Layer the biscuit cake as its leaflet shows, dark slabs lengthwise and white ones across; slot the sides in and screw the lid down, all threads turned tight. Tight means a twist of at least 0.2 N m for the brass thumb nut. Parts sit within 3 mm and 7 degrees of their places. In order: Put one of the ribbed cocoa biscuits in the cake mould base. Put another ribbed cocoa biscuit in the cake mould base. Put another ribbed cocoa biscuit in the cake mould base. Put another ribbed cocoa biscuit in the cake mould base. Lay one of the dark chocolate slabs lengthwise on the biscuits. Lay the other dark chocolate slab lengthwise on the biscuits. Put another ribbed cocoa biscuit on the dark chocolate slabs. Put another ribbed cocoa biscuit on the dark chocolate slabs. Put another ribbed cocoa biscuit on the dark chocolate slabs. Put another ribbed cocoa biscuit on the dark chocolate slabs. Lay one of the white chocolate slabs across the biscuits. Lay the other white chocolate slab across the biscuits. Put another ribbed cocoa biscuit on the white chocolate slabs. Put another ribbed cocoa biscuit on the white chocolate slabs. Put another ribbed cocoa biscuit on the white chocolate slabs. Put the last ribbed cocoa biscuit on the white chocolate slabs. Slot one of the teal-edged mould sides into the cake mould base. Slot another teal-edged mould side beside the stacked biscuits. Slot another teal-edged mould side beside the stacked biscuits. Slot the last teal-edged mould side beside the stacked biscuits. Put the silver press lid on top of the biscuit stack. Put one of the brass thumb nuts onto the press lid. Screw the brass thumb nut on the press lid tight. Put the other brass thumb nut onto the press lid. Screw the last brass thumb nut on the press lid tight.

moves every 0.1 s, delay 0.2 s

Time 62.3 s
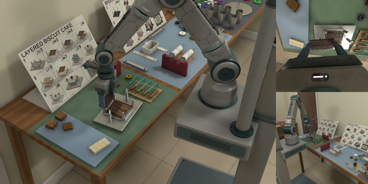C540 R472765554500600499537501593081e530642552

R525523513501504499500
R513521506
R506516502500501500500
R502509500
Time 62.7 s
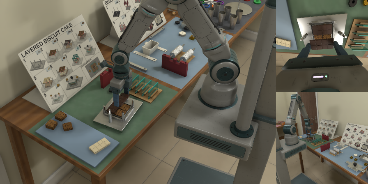C540 R486773562500600500544500590081e533639556

R500505500
R500503500
hold
hold
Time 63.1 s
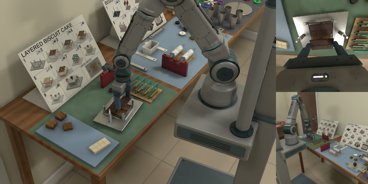C540 R486777562500600500544500590081e530641557

R500500500
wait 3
R500507500
R500515500500499500500
R500521499
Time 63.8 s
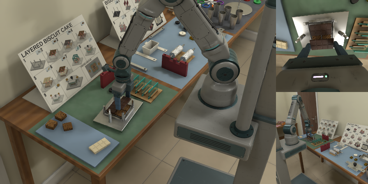C540 R486777562500600500544500590081e530642557

R500521500
R500515500
R499509501
hold
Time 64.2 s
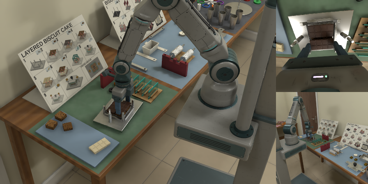C540 R486783562500600500544500590081e524646557

hold
hold
hold
R500500500500500500510
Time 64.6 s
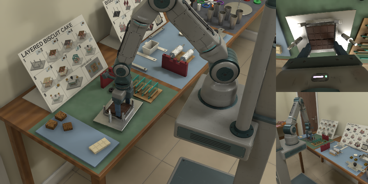C540 R486787562500600500544500590081e522648558

R500500500500500500506
hold
hold
hold
R500497500
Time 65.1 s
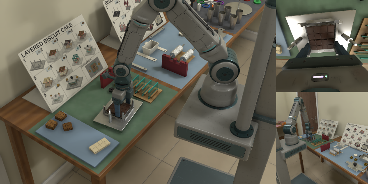C540 R486787562500600500544500590087e522648558

R500492500
R500481500
R498472499500499500500
R490465495500494500500
R478464489500488500463
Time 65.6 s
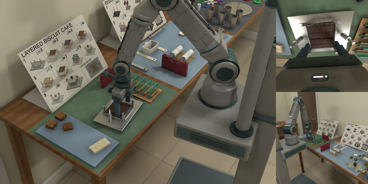C540 R486783562500600500544500590087e525645557

R462470484500483500500
R449480481500481500500
R442491480500480500500
R440499480500481500500
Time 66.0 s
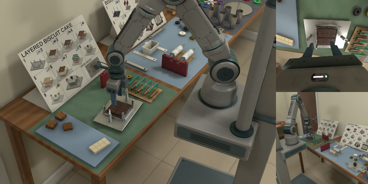C540 R480771559500600500533500594058e531641556

R440506479500481500500
R441512479500482500500e463538492
R445519479500483500500e463542491
R451523479500485501500
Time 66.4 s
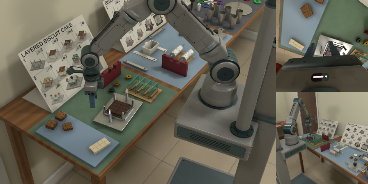C540 R453768550500600500502500600050e519651554

R460526483500488501500
R470525486499491501500
R482521491499494501500
R491516495500497501500
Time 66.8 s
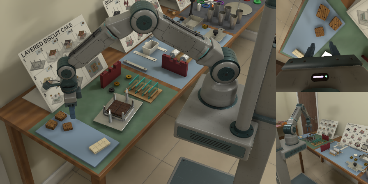C540 R434775543501600500482500598050e505669551

R497510498
R499506500
R500502501
R501502501
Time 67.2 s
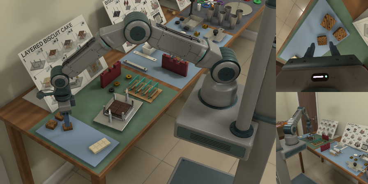C540 R427784539500600500475500597050e500677550

hold
hold
hold
R500504500500498500500
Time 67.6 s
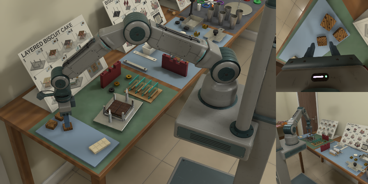C540 R427784539500600500475500597050e500677550

R500509500
R500513500500498500500
R500513500500498500500
R500509500
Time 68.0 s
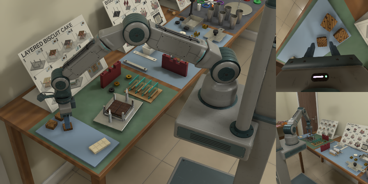C540 R427787539500600500473500596050e499678550

R500506500
hold
hold
R500500500500500500485
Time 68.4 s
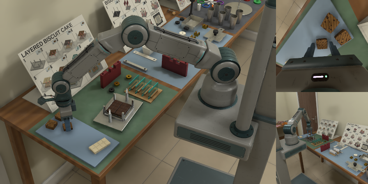C540 R427791539500600500472500596050e498681550

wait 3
R500500500500500500495
hold
hold
R500496500
R501492501
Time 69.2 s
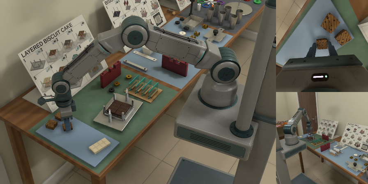C540 R427791539500600500472500596039e498681550

R504483502500501500500
R509476505500504500500
R519469511500509500500
R530467518500514500500
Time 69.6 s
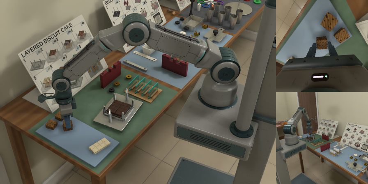C540 R428787539500600500472500596039e499678550

R539467523500519500500
R545470525500522499500
R550477526500524499500
R552486527500525499500
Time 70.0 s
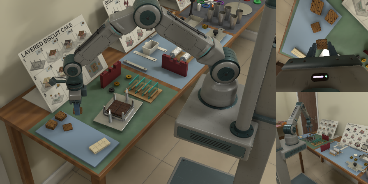C540 R441773547499600500494500600039e509662553

R551498526500524499500
R548508522500521499500
R540514517500516499500
R531515512500512500500
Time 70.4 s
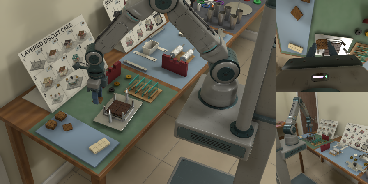C540 R462769558500600500528500596039e523647555

R519514507500507500500
R510513503500504500500
R504509501
R501505501
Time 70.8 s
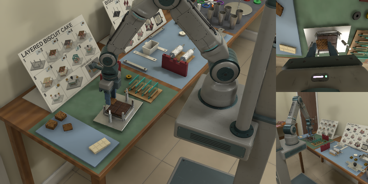C540 R474775562500600500543500590039e526645556

R500502501
R500502500
hold
hold
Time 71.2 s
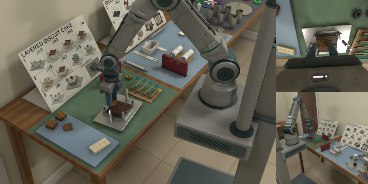C540 R474777562500600500543500590039e525646556

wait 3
R500506501
R500513501
R500517500500501500500
R499517500
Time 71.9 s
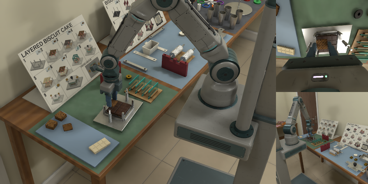C540 R474778562500600500543500590039e524646556

R500512500
R500508501
R500503500
hold
